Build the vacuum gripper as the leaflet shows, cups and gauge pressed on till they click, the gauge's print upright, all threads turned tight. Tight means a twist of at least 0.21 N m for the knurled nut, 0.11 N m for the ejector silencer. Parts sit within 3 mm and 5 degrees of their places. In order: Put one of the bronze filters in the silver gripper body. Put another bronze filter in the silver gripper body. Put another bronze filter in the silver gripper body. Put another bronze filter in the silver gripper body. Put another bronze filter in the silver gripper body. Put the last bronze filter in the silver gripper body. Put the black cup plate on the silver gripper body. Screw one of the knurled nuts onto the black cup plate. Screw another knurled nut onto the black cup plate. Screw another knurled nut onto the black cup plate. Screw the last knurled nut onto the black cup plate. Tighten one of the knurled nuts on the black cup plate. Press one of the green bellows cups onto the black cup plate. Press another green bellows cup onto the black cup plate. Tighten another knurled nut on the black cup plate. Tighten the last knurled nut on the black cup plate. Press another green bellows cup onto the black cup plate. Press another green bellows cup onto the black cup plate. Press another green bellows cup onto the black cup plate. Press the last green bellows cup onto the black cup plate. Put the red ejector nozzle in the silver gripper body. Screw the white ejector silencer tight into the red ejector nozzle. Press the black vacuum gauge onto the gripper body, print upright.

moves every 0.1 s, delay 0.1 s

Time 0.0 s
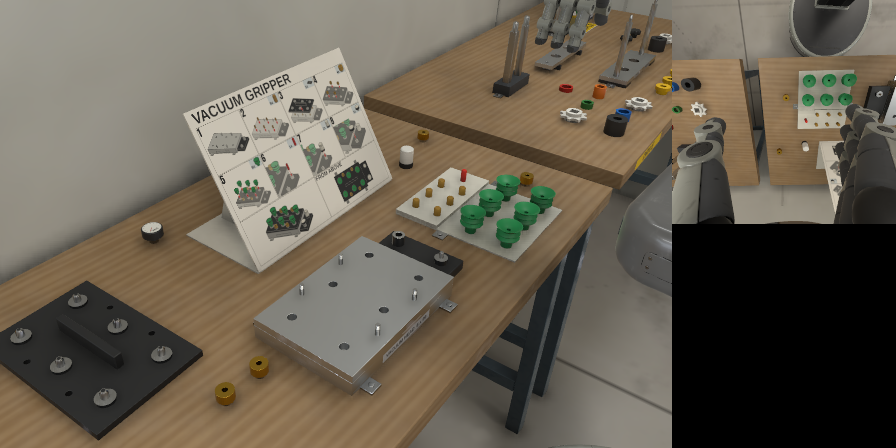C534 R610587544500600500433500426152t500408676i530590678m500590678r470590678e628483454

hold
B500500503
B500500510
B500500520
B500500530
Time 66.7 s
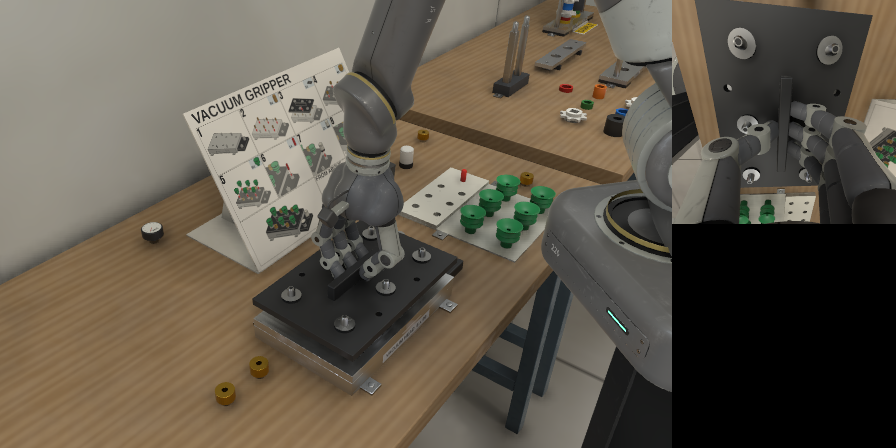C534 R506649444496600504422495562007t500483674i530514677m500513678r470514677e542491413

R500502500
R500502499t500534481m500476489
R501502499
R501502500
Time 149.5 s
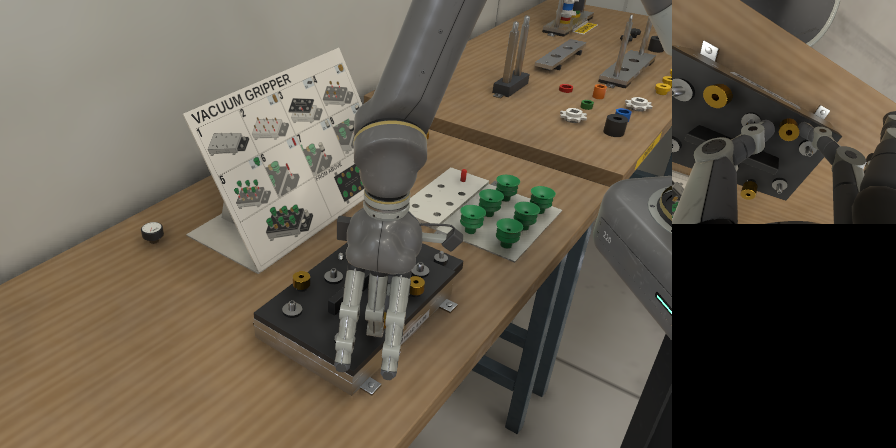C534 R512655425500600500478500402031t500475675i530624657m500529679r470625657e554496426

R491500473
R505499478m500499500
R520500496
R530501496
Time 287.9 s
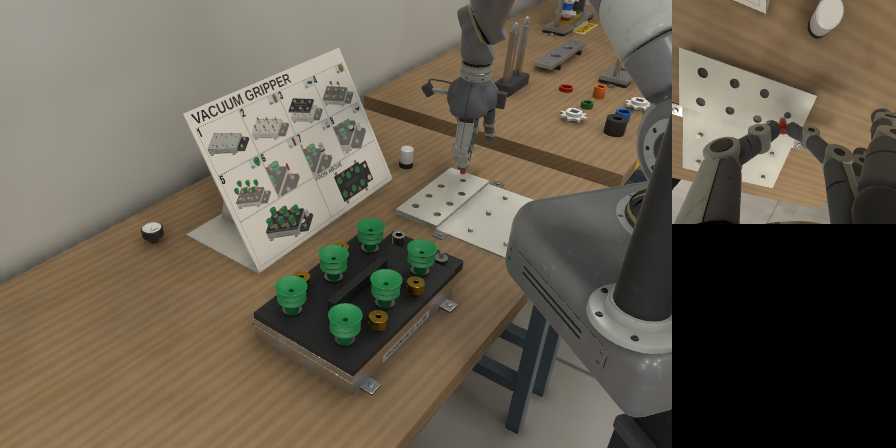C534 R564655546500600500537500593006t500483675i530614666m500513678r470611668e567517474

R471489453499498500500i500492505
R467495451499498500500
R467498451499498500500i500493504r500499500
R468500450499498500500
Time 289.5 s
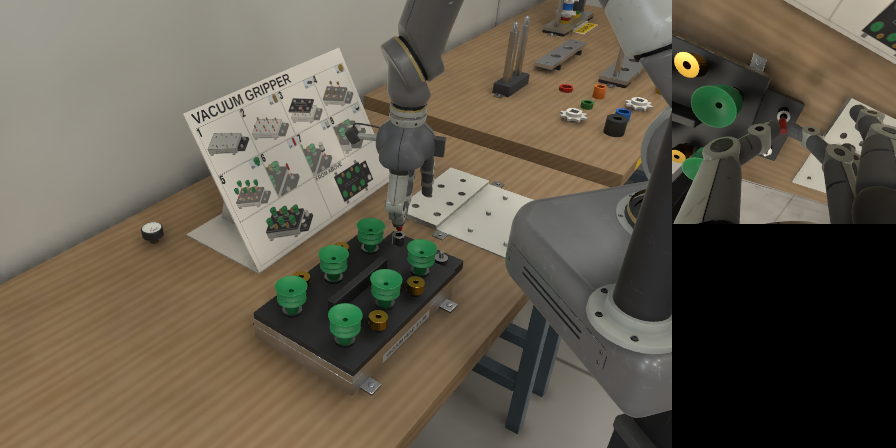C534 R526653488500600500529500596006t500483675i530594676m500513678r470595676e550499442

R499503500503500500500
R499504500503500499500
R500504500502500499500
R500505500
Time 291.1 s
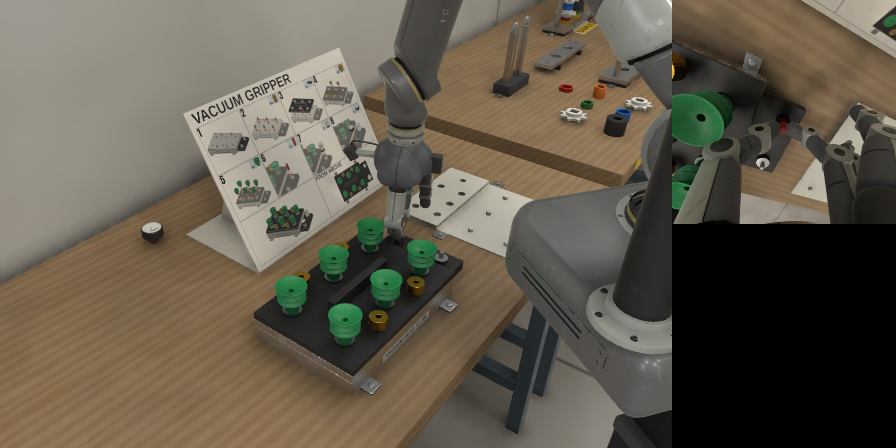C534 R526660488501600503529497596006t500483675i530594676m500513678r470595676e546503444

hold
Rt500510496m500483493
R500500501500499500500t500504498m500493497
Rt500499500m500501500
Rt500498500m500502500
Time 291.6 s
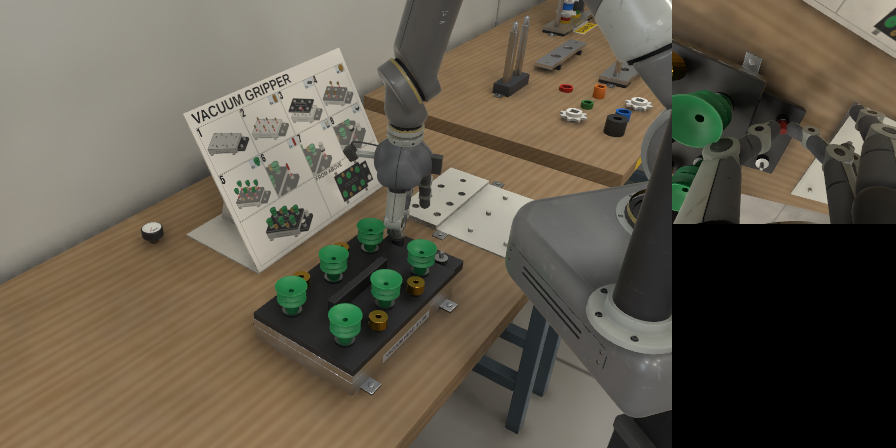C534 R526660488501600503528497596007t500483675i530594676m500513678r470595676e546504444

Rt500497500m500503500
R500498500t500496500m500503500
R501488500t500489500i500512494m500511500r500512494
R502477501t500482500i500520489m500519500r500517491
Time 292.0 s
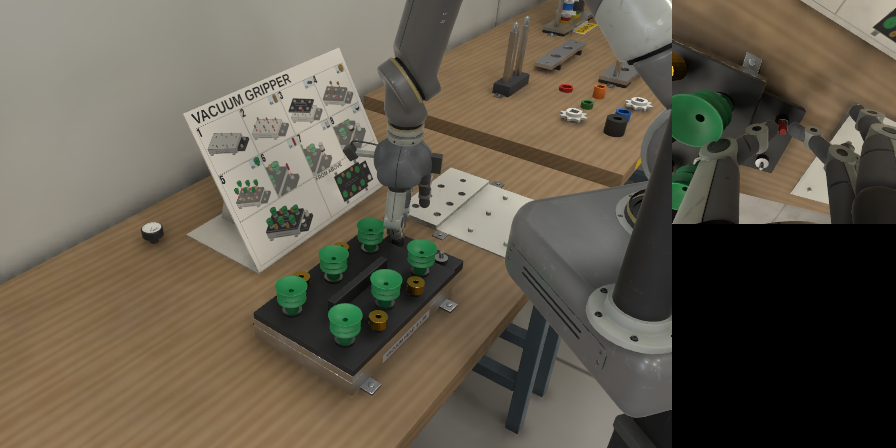C534 R526659488501600503528497596014t500479675i530595676m500517678r470595676e546503444

R506475508m500518500r500517490
R511479518t500489500i500518488r500516489
R518486534r500513490
R523492546499500500500i500509493r500511491
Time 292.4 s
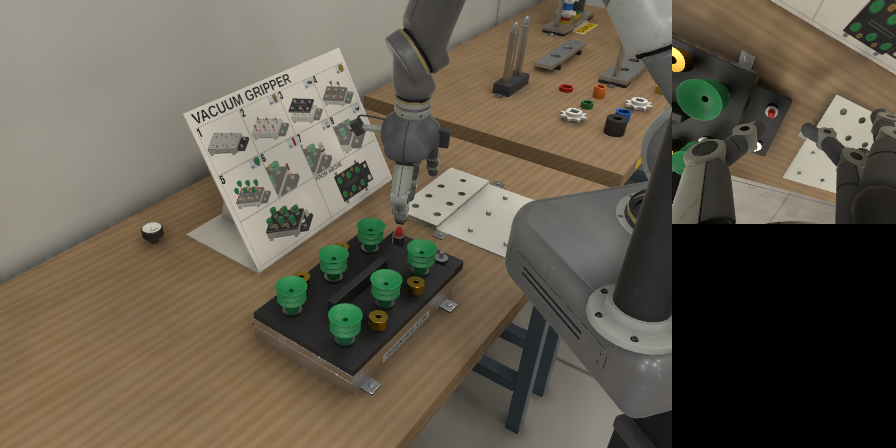C534 R529649494500600504528496596048t500463676i530617663m500535678r470616664e551498441

R524496553i500505496m500501500
R521499557499500500500t500499500
R516500559
R512500561r500501499
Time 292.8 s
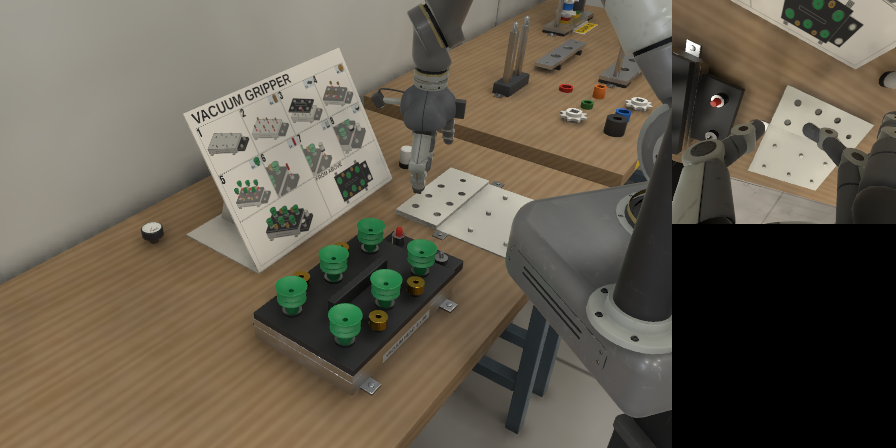C534 R539648518500600502528498596051t500462676i530625657m500536678r470624658e557502453

R508500562500501500500
R503500561
R497501561500500501500
R493503559
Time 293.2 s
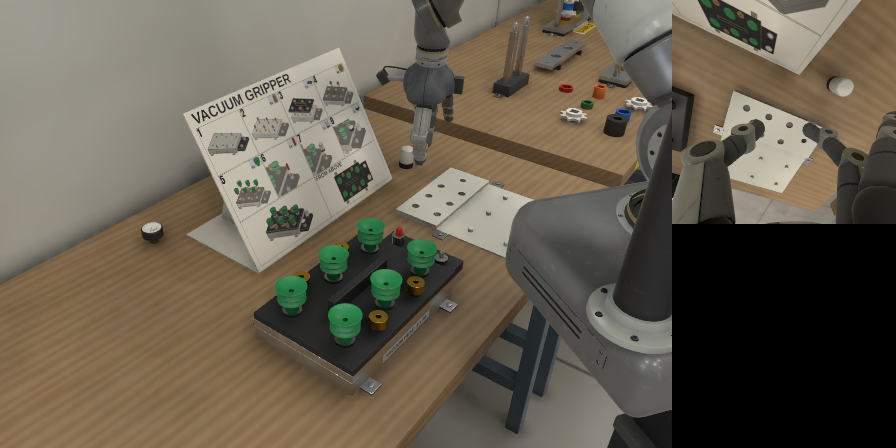C534 R542648545500600500529499596051t500461676i530624657m500536678r470624657e558515467

R492506552
R490509544501500500500
R491511532
R494512520
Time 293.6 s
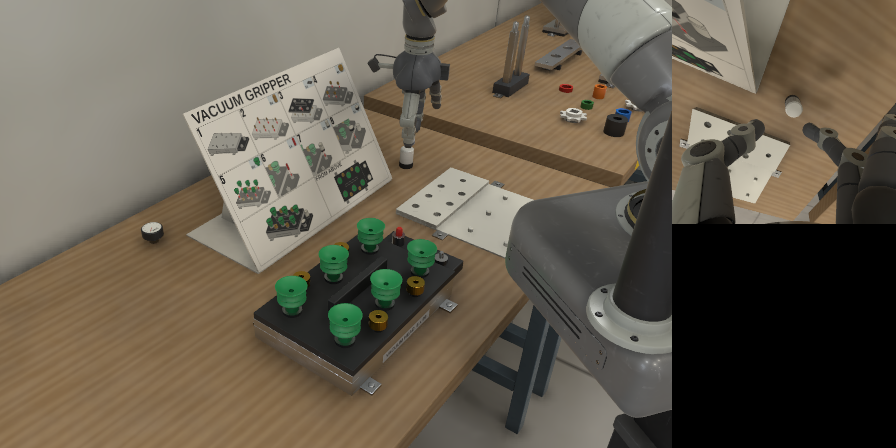C534 R538651567500600499529500596051t500461676i530624657m500536678r470625657e558534481

R496507509501500501500
hold
hold
hold
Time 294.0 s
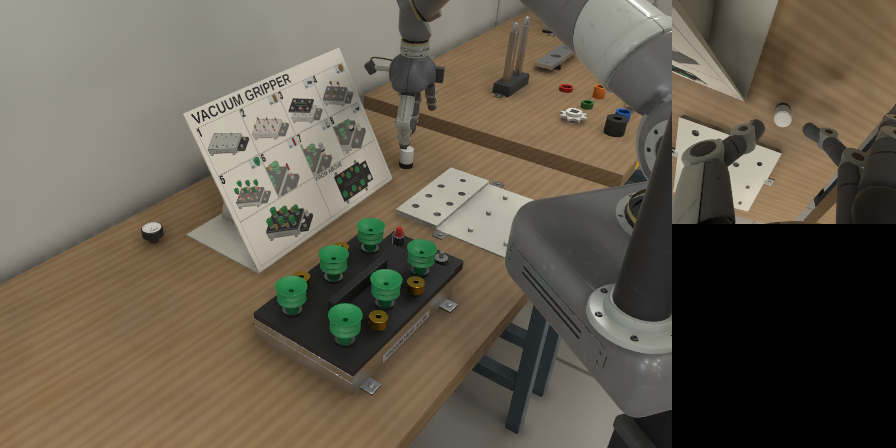C534 R537654570500600500529500596051t500461676i530624657m500536678r470625657e559541484

R500508500t500504500m500496500
R500517500t500505500m500495500
R500519500m500495500
R500516500t500505500m500495500
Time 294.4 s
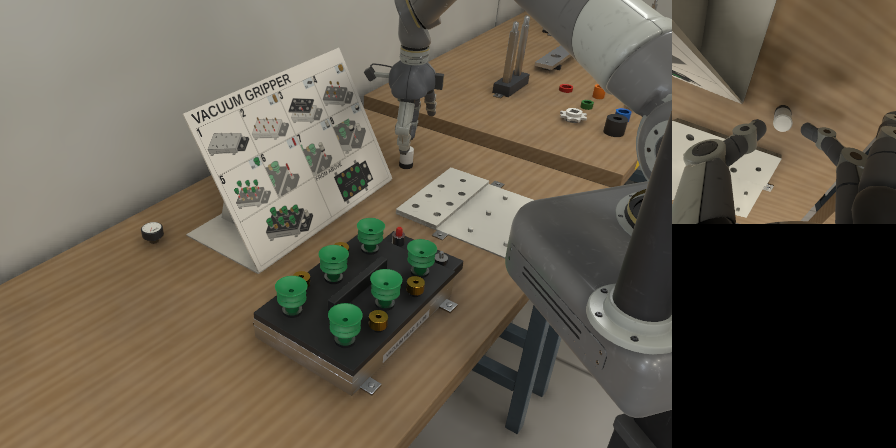C534 R537658570500600500529500596045t500464676i530624657m500533678r470625657e558543485

R500513500t500505500m500495500
R500511500m500495500
Rt500504500m500495500
Rt500504500m500495500
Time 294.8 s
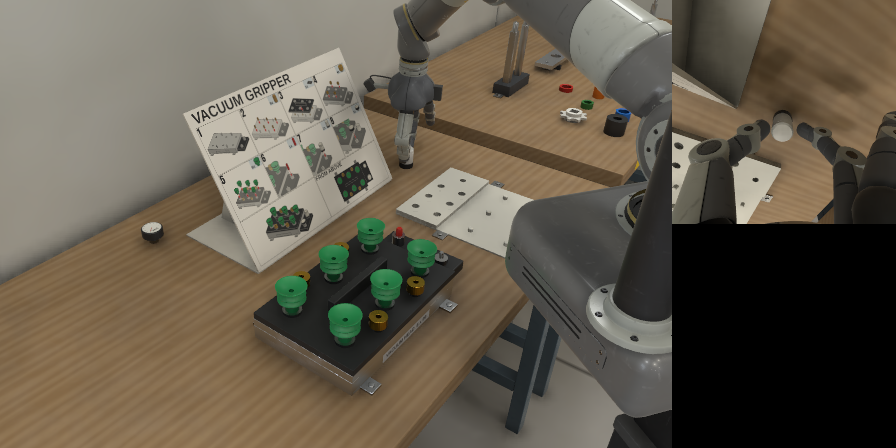C534 R537664570500600500529500596034t500469676i530624657m500527678r470625657e558547486

R500499500t500504500m500495500
Rt500504500m500495500
Rt500501500m500499500
Rt500502499m500495498r500499501
R500498499t500506498i500496503m500489496r500494505
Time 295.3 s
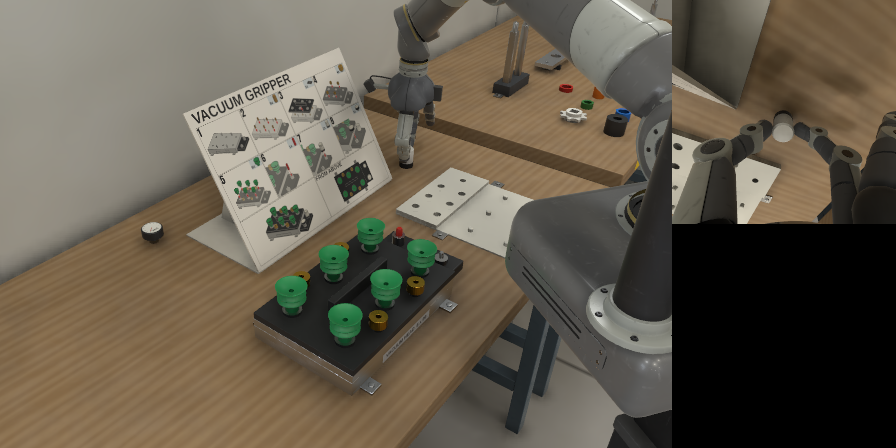C534 R537664570499600500529500596027t500473676i530624657m500523678r470625657e558547486

R500488499t500509497i500491507m500485494r500493506
R501476498m500486495r500492506
R504466489500496499500t500509497i500492506r500492506
R506462478500491499500i500492506r500492506
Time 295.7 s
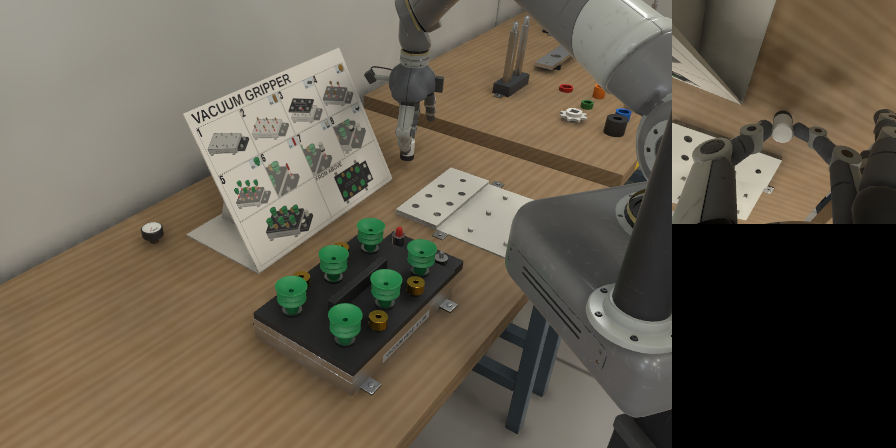C534 R538657569500600501528500596025t500473675i530617663m500521677r470617663e558543485

R508467463500486500500i500492505r500492505e503449474
R509475451499482500500i500492505r500492505
R508485444499479499500i500492505r500492505
R505493440499477499500i500492505r500492505
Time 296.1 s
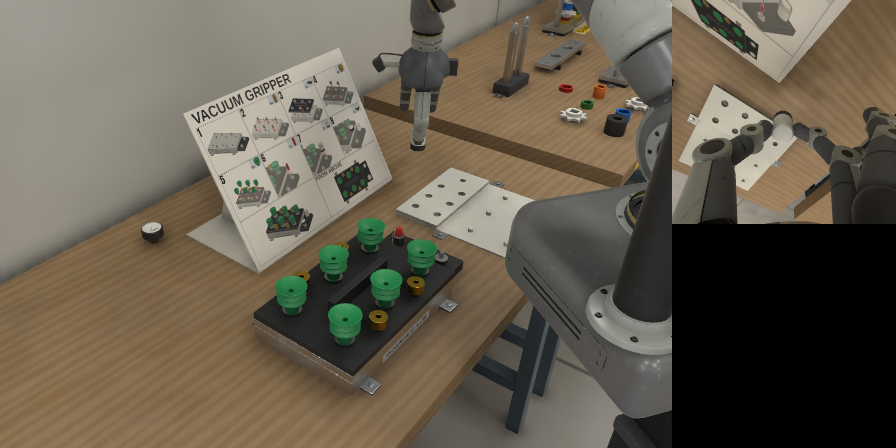C534 R541644552499600501505499600024t500473675i530607670m500521677r470608669e560521474

R501498438499476499500i500492505r500492505
R496499438499477499500i500493503r500491504
R491500439498477499500
R487500440498477499500
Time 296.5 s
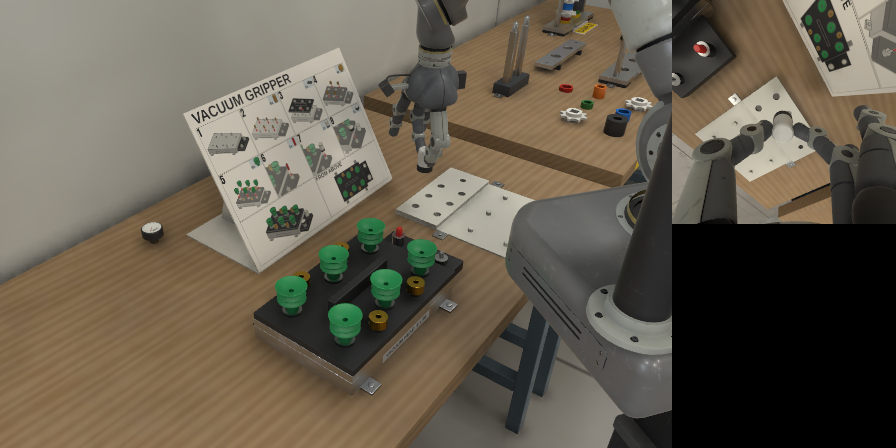C534 R540642524500600501469499595024t500473675i530598675m500521677r470597675e564504460

R482502442499477499500i500498501m500487496r500498501
R478503444499478500500
R478506451499480500500
R480509461499483500500
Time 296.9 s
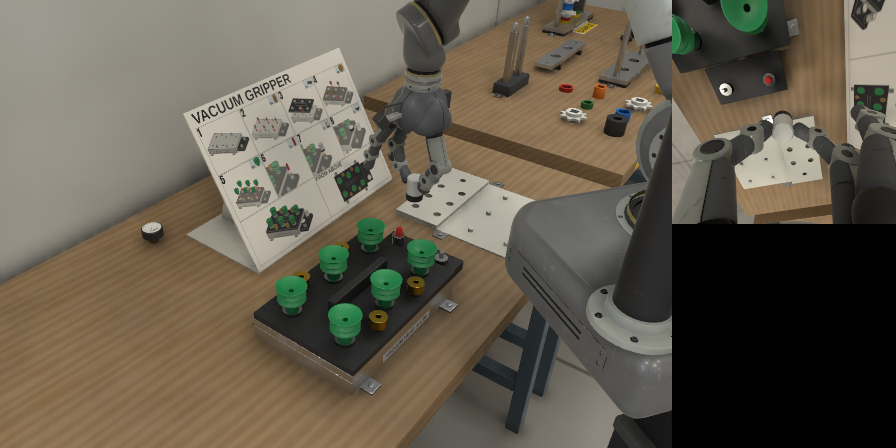C534 R532643499500600501438499579024t500474675i530595676m500521678r470594676e564496449

R484512472499488500500
R488512482499492500500
R494508491
hold
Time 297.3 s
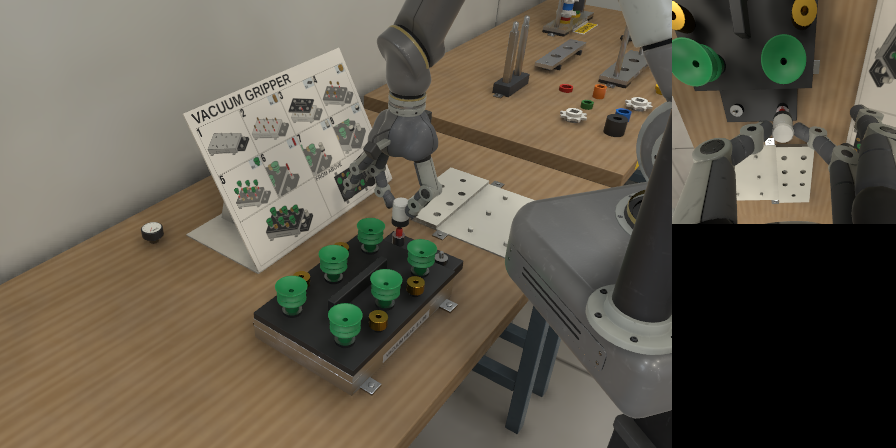C534 R525648488500600500426500567024t500474675i530595676m500521678r470594676e560496446

R501500500500500500500
hold
R500500500
R500502500
R500503500500500501500
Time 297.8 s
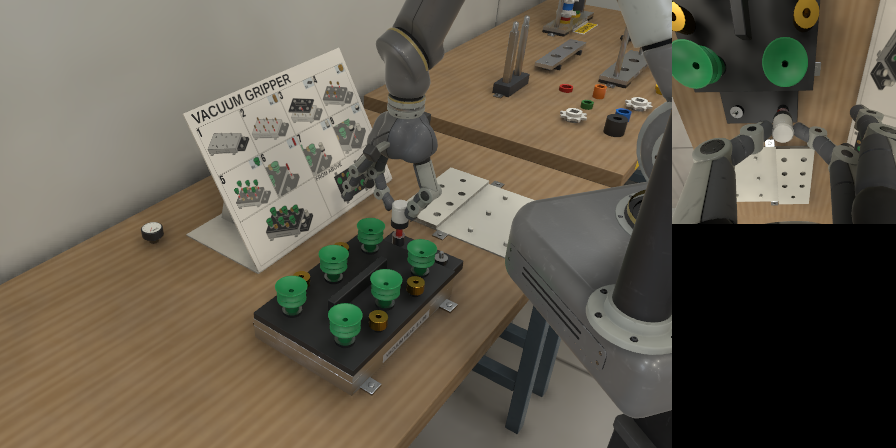C534 R526649488500600500426500567024t500474675i530595676m500521678r470594676e560497446

R500504500
R501505500
R500505500
R500505500
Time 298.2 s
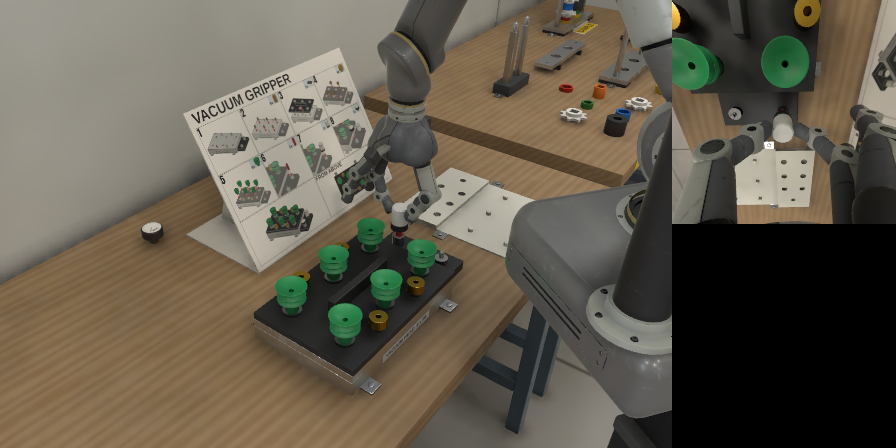C534 R526651488500600500426500567024t500474675i530595676m500521678r470594676e559498447

R500505500
R500505500
R500505500
R500505500
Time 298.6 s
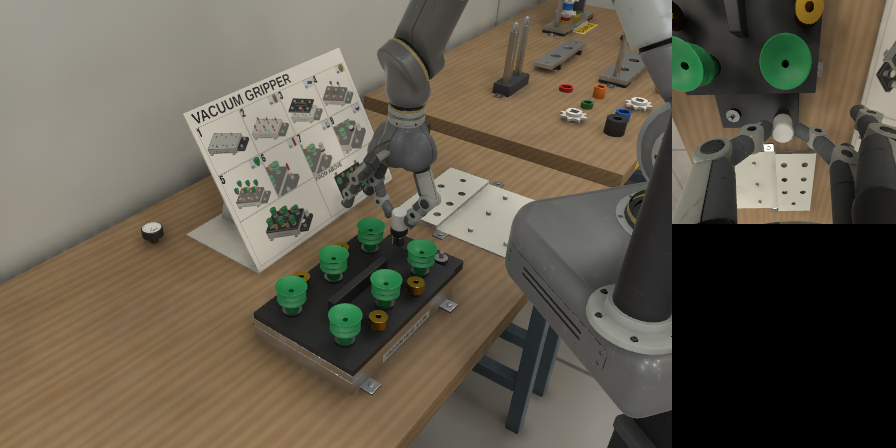C534 R526653488500600500426500567024t500474675i530595676m500521678r470594676e558499449

R500504500
R500504500
R500505500
R500505500
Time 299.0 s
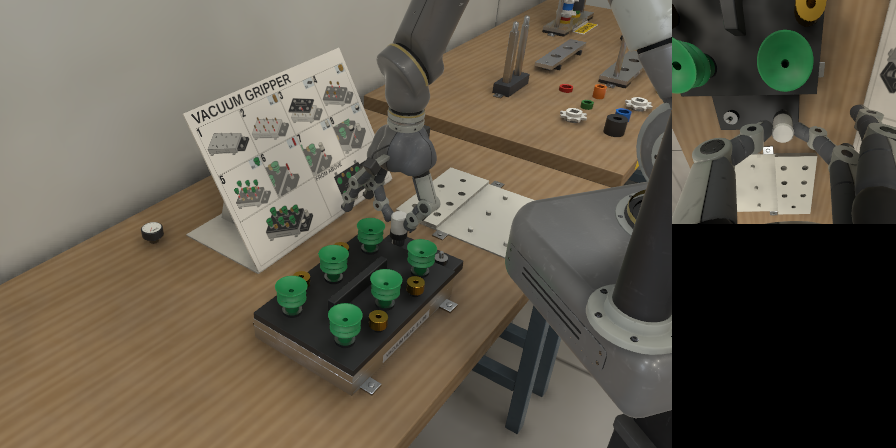C534 R525655488500600500426500567024t500474675i530595676m500521678r470594676e557500450

R500505500
R501505500
R501505500
R500504500
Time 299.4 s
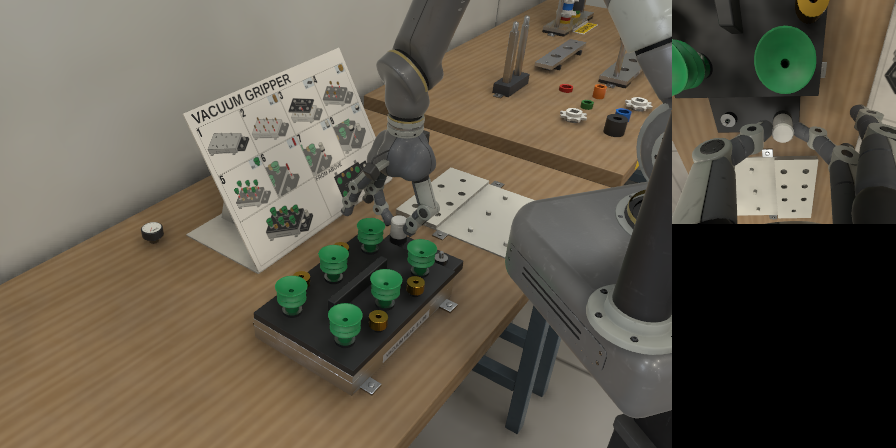C534 R526657488500600500426500567024t500474675i530595676m500521678r470594676e556502451

R500503501
R500500500
hold
hold
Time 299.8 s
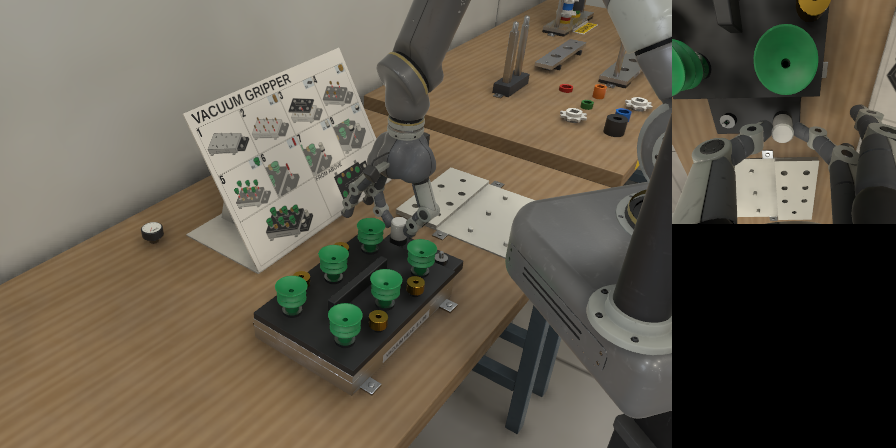C534 R526658487500600500426500567024t500473675i530595676m500521677r470594676e556502451

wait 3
R500500501t500505499m500493498
R500500501500499500500t500501500m500499500
Rt500499500m500501500
hold
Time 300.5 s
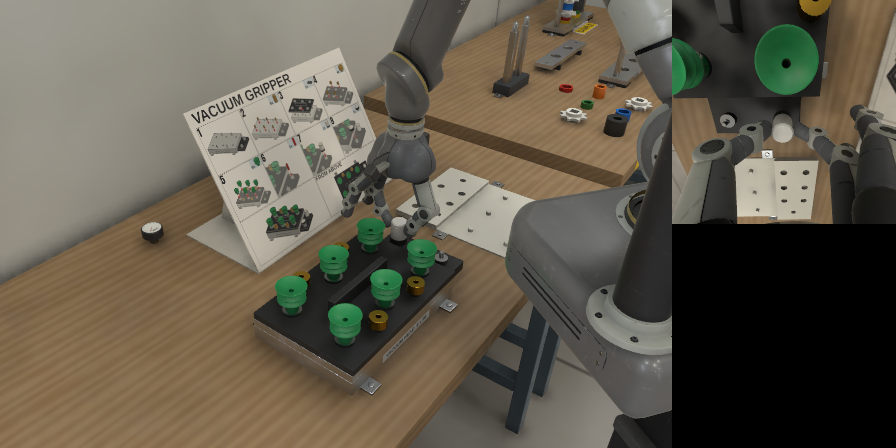C534 R526658488500600500425500566026t500473675i530595676m500522678r470594676e556502451

R500499501
R501498498500501500500
R501498486
R501499477
R504500491t500503500m500496499
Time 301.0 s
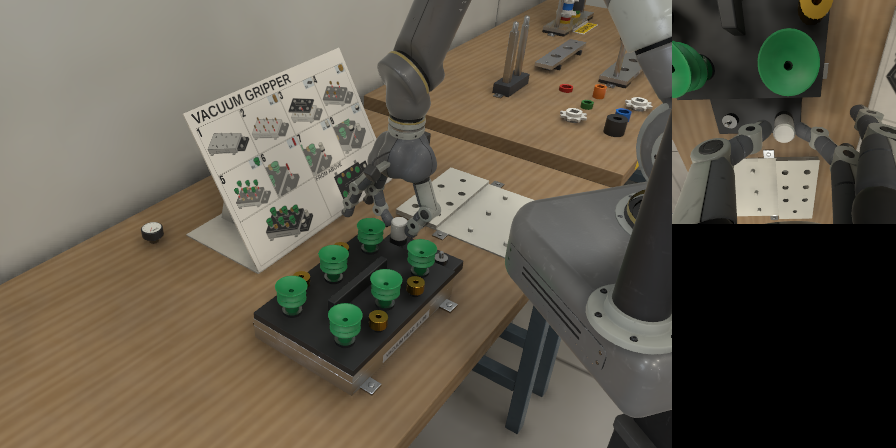C534 R526657486499600500426499567031t500472675i530595676m500526678r470594676e556501450

R508501512m500493498
R517501520m500492498
R522500517m500490498
R504500518m500489497
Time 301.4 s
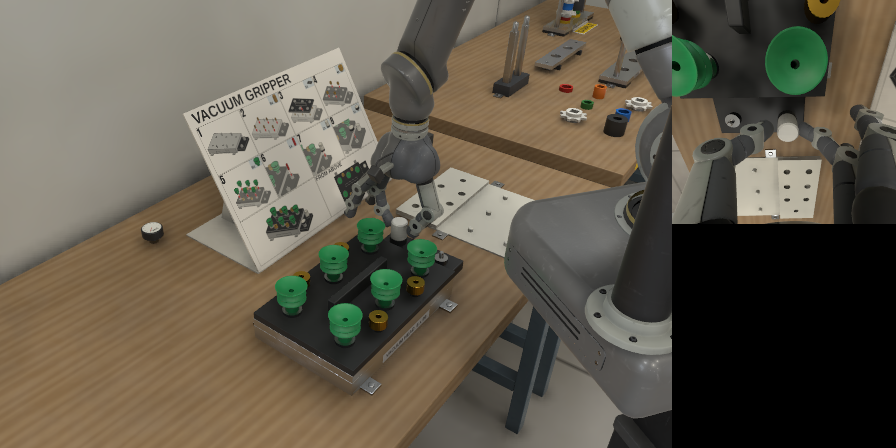C534 R528657487499600500426499567031t500474675i530595676m500529679r470594676e558501451

R482500520m500490497
R479501504500500499500t500499500i500511494m500501500r500511494
R487500484t500499500i500517491m500506501r500519490
R481500477i500516491r500517491
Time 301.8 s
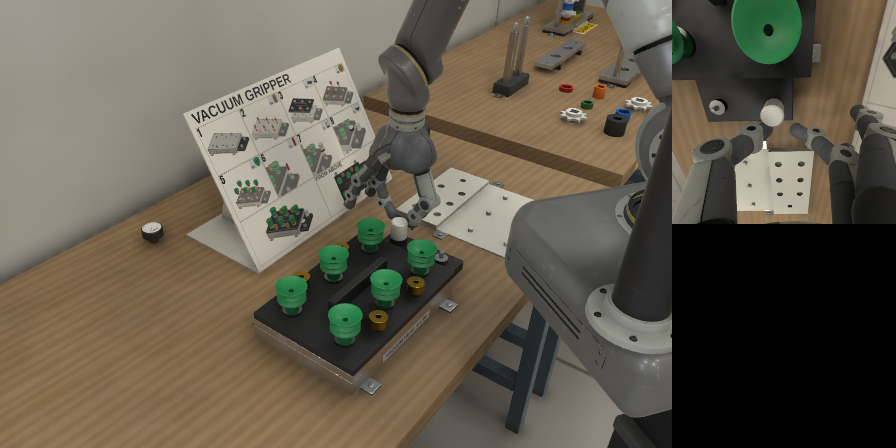C534 R527657494500600500426500567024t500471676i530597675m500518676r470596676e557503454

R476501482t500506499
R494501482
R518500480t500509498
R522499496t500503499i500504497r500504497
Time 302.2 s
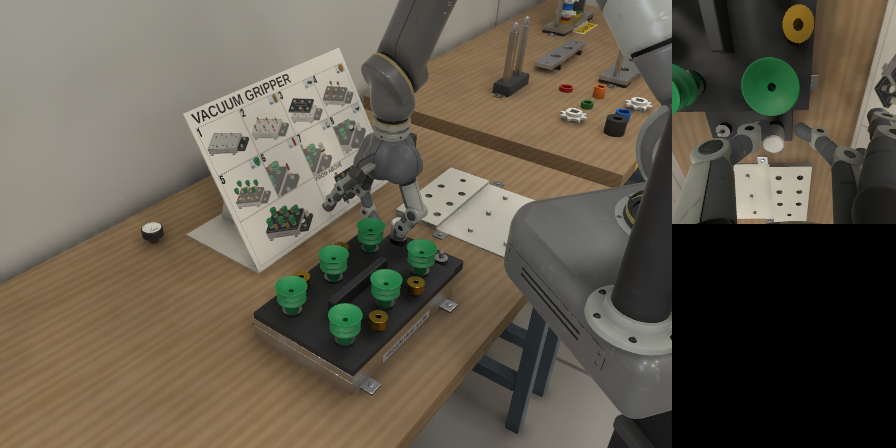C534 R521658484501600500426500567029t500471676i530612667m500524677r470612667e554502449

R514500515t500499500i500508494m500501501r500508494
R517501521r500508494
R521501517m500495499
R503500518m500493499
